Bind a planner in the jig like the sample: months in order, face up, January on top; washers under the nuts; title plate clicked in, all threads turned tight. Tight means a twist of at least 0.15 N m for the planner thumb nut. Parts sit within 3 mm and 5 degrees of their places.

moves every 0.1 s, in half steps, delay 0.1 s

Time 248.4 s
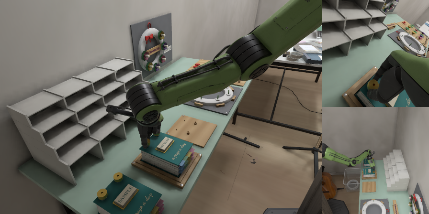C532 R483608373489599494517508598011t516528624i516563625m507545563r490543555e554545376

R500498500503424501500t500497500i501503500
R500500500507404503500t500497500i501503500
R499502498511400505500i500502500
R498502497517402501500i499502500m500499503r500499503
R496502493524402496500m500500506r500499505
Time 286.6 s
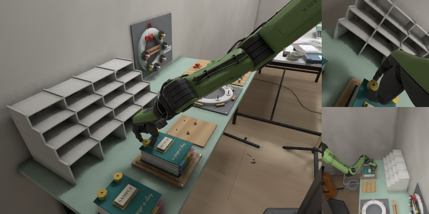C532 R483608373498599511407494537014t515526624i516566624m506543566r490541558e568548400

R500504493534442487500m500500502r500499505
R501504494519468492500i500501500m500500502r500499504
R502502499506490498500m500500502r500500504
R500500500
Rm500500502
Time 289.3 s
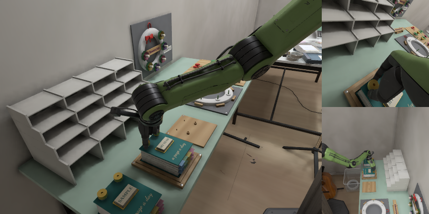C532 R483608373488599494523508597010t514528624i516563625m507545565r490542557e552543374

R500498500500512500500t502506499i500495499r500500499
Rm500500501r500500501
hold
R500500500500498500500t502505499i501496499
R500500500500492500500t500502500i500499500m500500499r500500499
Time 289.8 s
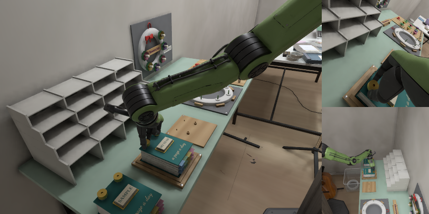C532 R483608373488599495528508596011t515528625i515563625m507544565r490543558e551542373

R500500500500480500500t500499500i500501500
R500500500500446500500t500498500i500502500
R500500500503412501500t500497500i500503500
R498500501507396503500t500496500i500503500
R499500498512394504500t500498500i500504500m500500501r500500501
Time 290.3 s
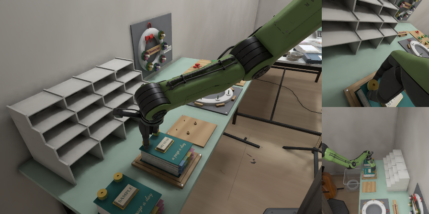C532 R483608373491599492469505595016t515525625i515567626m507544564r490542557e561549387

R498500497519396499500i500502500m500499505r500498505
R497500495526398495500m500499507r500499505
R494500492535402488500t501501500m499499507r500499506
R496502491544410483500m499500506r500499505
R499502491541424482500m500500502
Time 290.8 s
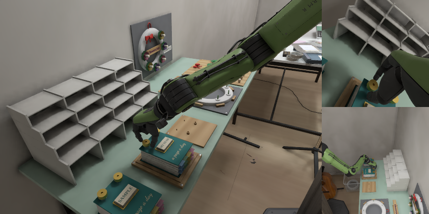C532 R483608373498599511407494537017t515524625i515569626m506543571r490541563e567548400

R502504492533442488500m500500502
R501504494519468492500m500501502
R502502499r500500501
hold
hold
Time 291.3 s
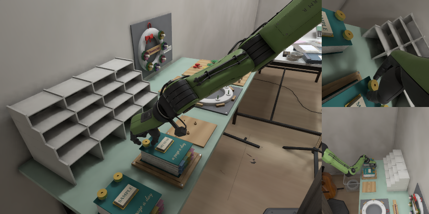C532 R483608372499595531400498502017t515525625i515569626m506544574r490540566e568549399

Rt500506500i500495500
Ri500494500
Rt500506500i500494500
Rt500501499i500495499
Rt500506498i501493498m500500499r500500499
Rt500511497i501489497m500500497r500500497
R500500500498502501500t501516496i502486496
R501498502489520505500t501515496m500500497r500500497
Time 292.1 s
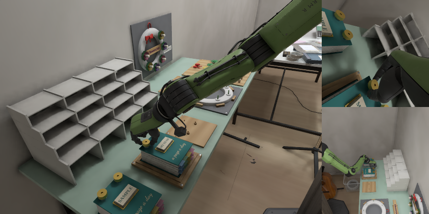C532 R483608372499595530400498503010t515529625i515563626m506544572r490540564e568549399

R501496504475540509500m500500497r500500497
R500496507464562514500m500500497
R501496509459578518500m500500497r500500497
R503498508462586516500
R503500505468590509500t503514496m500500497r500501497
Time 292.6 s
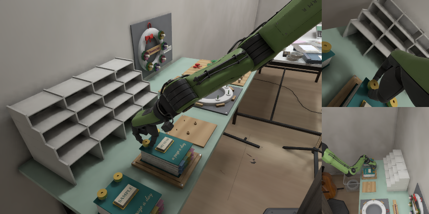C532 R483608373496600503416495553010t514529625i515563626m506544568r490540560e567549398

R502498503476594504500
R503498501484596498500t503510497i501491497m500500497r500501498
R503498501488596496500t503509498i501493498m500500497r500501498
R503498498493594497500t503511497i501491497
R503498498497582499500t503512497i501490497m500501498r500501499
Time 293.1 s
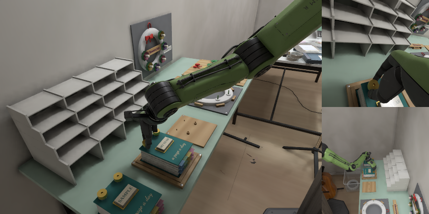C532 R483608373490599492490507599010t514529624i515563625m507544564r490542557e556546380

R502500499500562500500t503514497i501489497r500501499
R500500500500534500500t503515496i502487496
Rt502511497i501491498
Rt502507498i501495499r500500501
Rm500499502
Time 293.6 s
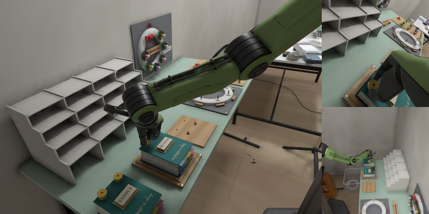C532 R483608373488599495528508596011t515529625i515563625m507545563r490543556e551542373

Rt502506499i501496499m500499501
R500498500500494500500t501503500i500499500m500500501
R500498500500480500500t500499500i500501500m500501499r500500499
R500500500500446500500t500498500i500502500
R498500501503412501500t500497500i500503500
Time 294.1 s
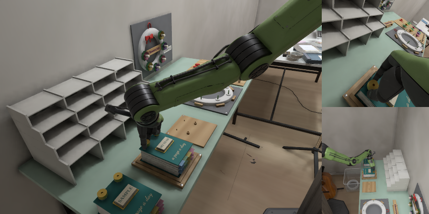C532 R483608373488599494516508598013t515527625i515565626m507545564r490543556e555545378

R498500501507396503500t500496500i500503500
R499500498512394504500t500497500m500499502r500499502
R498500497519396499500t500499500m500498506r500499505
R497500495526398495500m500498507r500499505
R496500491535402488500m500499507r500499506
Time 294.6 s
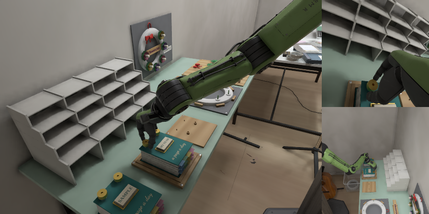C532 R483608373495600498427498569017t515524625i515568626m507544567r490541559e567549398

R498502489544408483500m500499504r500499505
R499504491541424482500m500500502r500499505
R500504493532444486500t500501500m500500502
R501502494519468492500
hold
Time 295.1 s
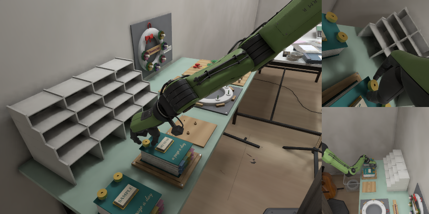C532 R483608372499595530400498504016t515524625i515569626m507543573r490540566e568549399

Rm499501501
R500500500
Rt500506500i500495500
Rt500507500i500494500m500500501
Ri500494500
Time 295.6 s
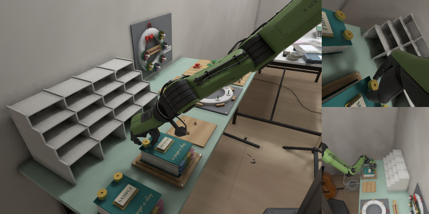C532 R483608372499595531400498502012t515528625i515566626m506544574r490540566e568549399

Rt500503499i500497499
Rt500507498i500493498m500500499r500500499
Rt501512496i502488496m500500497r500500497
R500500500498504501500t501515496i502485496
R499498503489520505500i502486496m500500497r500500497
R501496504477540508500m500500497r500500497
R502496506464562514500m500500497
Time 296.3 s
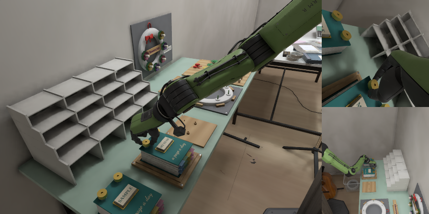C532 R483608372500597525401496513009t514529625i515564626m506544571r490540563e568549399

R503496508459578518500t502510497i501491497m500500497r500500497
R503498508462586516500t503507498i501494498m500500497r500501497
R503500505469590511500t503508498m500500497
R502498503476594504500r500501499
R503498501483596499500t502509498i501493498m500501498r500501499
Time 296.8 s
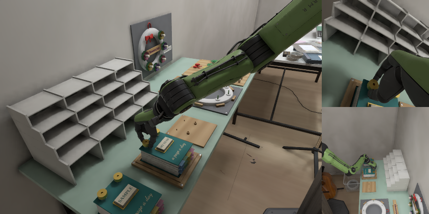C532 R483608373493600494439500579010t515529625i515564625m506544566r490541558e564549393

R502498499489598498500t502511497i501492498m500501498
R502498499493596497500t502512497i501490498m500501498r500501498
R502498499496582498500t503513497i501489497
R502498499500562500500t503514496i501488496m500500499
R500498500500534500500t503515496i502487496m500500499r500501499
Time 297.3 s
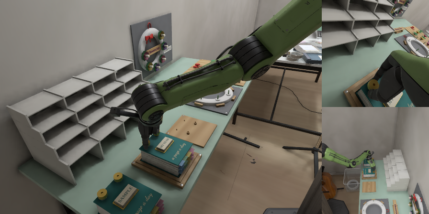C532 R483608373488599495523508597010t514529625i515563625m506545564r490542556e552543374

hold
hold
hold
R500500500500492500500t502508498i501494498
R500500500500480500500t499500500i499500500
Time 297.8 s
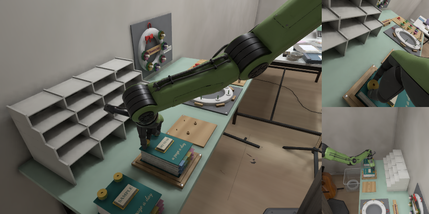C532 R483608373488599495527508596010t514529625i515563625m506545563r490543556e551543373

R501498502500446500500t500499500i500502500
R499498503503412501500t499497500i500502500
R498500501507396503500t500496500i501503500
R499502498512394504500i500502500
R498500497519396499500m500500501r500500501
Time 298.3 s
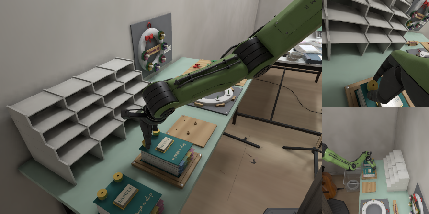C532 R483608373492599492459504591016t514525625i516567625m506545563r490543556e564549392

R496500493526398495500i499501500m500499505r500498504
R496500491535402488500i500501500m500500506r500499505
R498502489544410483500t501501500r500499505
R499504491541424482500m500500504r500499505
R500504493533442488500m500501503r500499505
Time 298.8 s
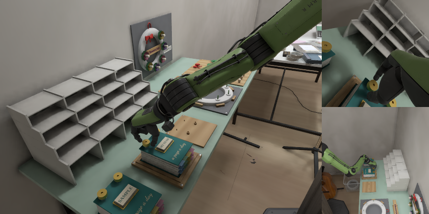C532 R483608372499598519403495522017t515524625i515569625m506545569r490542561e568549400

R501502494519468492500m500500502r500499504
Rm500500502
Rm500500502
hold
R500500500t500506500i500496500m500499502
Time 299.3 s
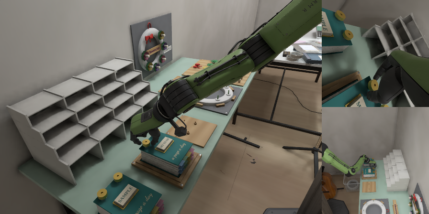C532 R483608372499595531400498502017t515525625i515569625m506544573r490541566e568549399

hold
Rt500506500i500495500
Rt500501499i500495500
Rt500505498i500497499
Rt501510497i501492498m500500498r500500498
Rt501515496i502488496m500500497r500500497
Rt501515496m500500497
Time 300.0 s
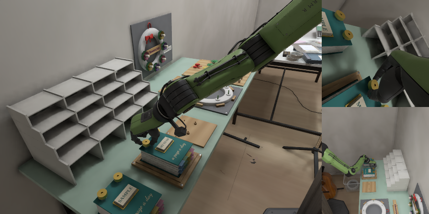C532 R483608372499595531400498502010t515529624i515564625m507543572r490541564e568549399

R500498500498502501500m500500497r500500497
R499498503489520505500m500500497r500500497
R499496506475540509500m500500497
R500496507464562514500t502514496m500500497r500501497
R503496508459578518500
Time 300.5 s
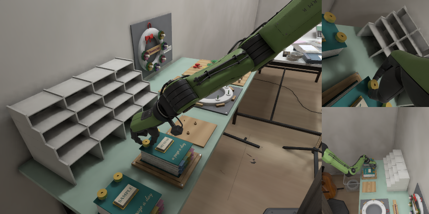C532 R483608372499598518403495524009t514529624i516564625m507543568r490541560e568549400

R503498508462586516500m500500497r500501497
R502500503468590509500
R501498502476594504500t503510498i500493498m500500497r500501498
R501498502484596498500t503511497i500492497m500501498r500501498
R503498501488598496500t504513497i501490497
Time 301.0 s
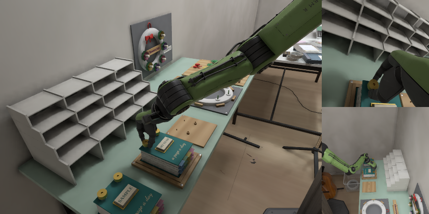C532 R483608373491599492463505593010t514529625i515564625m507544564r490543556e562549389

R503498498493596497500t504515496i502490497m500501499
R502498499497580499500
R502498499500562500500
R501498502500534500500i501489497
R501500502500510500500
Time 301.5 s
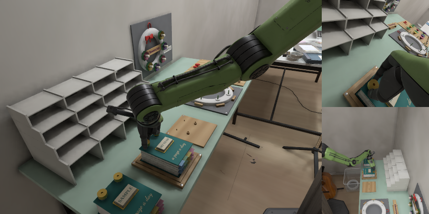C532 R483608372488599495527508596010t515530625i516564625m507545563r490543556e551543373

Rt503512497i501491498
Rt503514496i501490497
R500498500t502511497i501492498
R500498500500494500500t500504499i500498499
R500500500500480500500t500499500i500501500
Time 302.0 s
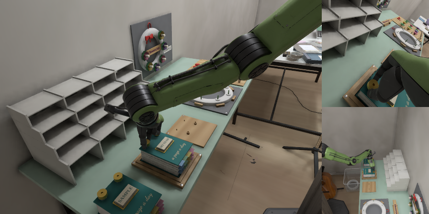C532 R483608373488599495527508596010t515529625i515564625m507545563r490543556e551543373

R501498502500444500500t500498500i500502500
R499498503503412501500t500497500i500503500
R498500501507398503500
R498502497512394504500i500501500
R497500495519396499500t500499500i500499500m500500501r500500501
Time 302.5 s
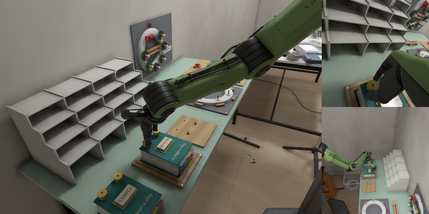C532 R483608373492599492460504591016t515525625i515567625m507545563r490543556e564549392

R496500493526398495500i500500501m500499505r500498505
R497500492535402488500i500501501m500500506r501497506
R499502491544408483500m500500506r501497507
R499504491541424482500i500501500m500498504r500499506
R500506493533442485500m499499504
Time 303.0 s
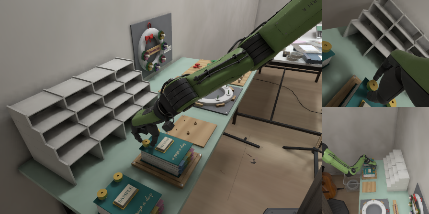C532 R483608373499598520403495522016t515525625i515568626m507544569r490540562e568549400

R501502494519468492500m499499503
R501500497
Rm500501502r500500501
hold
Rt500506500i500495500
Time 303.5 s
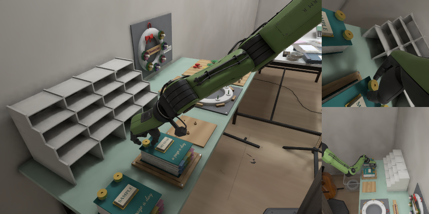C532 R483608372499595531400498502016t515525625i515569626m506543573r490540566e568549399

Rt500507500
Ri500494500
Rt500501500i500494500
Rt500506498i500495498r500500499
Rt501511497i502490497m500500498r500500497
R501500502498504501500t501516495i502487495m500500497
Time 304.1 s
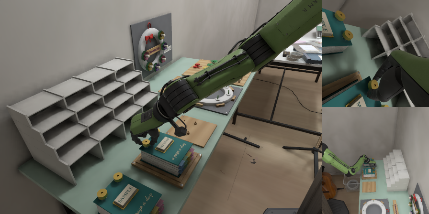C532 R483608372499595531400498502010t515528625i515564626m506544574r490540566e568549399

R499498503489520505500r500500497
R499496506478540510500m500500497r500500497
R500496507465562516500m500500497
R501496509459576518500m500500497r500500497
R504498509462586516500
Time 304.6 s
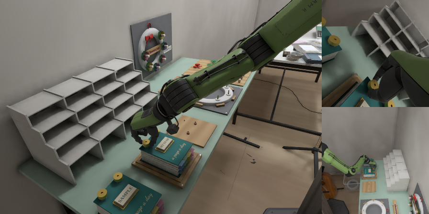C532 R483608372498599511408494538009t514530624i515564625m506544569r490540561e568549399

R504498507468592509500m500500497r500501497
R502498503476594504500
R503498501484596498500
R503498501489598498500t503514496m500500497r500501498
R504498499493594497500
